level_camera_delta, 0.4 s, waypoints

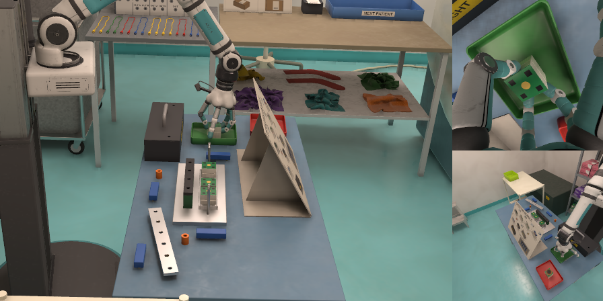R 0 941 2040, -17 99 -3, 97 17 15, 43, tips 0 -30 146, 108 -35 132, 16 25 145, -16 25 145, -112 -36 129. Base. Camera 1802, 2 45 89, 100 -4 0

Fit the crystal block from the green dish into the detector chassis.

R500423490500501500485t500521489i503499497m495482492r504481492l500500500 B500500500
